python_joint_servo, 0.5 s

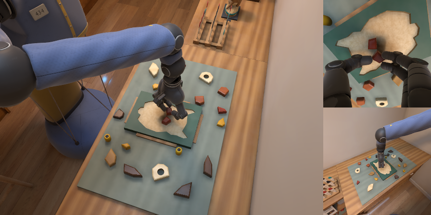R joints 111 25 -115 104 -70 15 7, 754 -79 58, -1 0 -100, -94 34 1, 20, tips 0 -23 159, 15 20 161, -15 20 160. Torso joints 611. Base. Camera 980 -578 893, -26 49 -83, 88 47 0
arm.servo_j([1.934, 0.441, -2.010, 1.808, -1.226, 0.253, 0.116])
arm.gripper.move(0.020)
arm.move_thumb(0.000, -0.023, 0.159)
arm.move_index(0.015, 0.020, 0.161)
arm.move_middle(-0.015, 0.020, 0.160)
torso.move(0.611)
base.move(0.000, 0.000, 0.000)

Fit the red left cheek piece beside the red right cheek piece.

arm.servo_j([1.917, 0.440, -2.015, 1.807, -1.217, 0.237, 0.117])
arm.gripper.move(0.006)
arm.move_thumb(0.000, -0.016, 0.155)
arm.move_index(0.015, 0.014, 0.158)
arm.move_middle(-0.015, 0.014, 0.158)
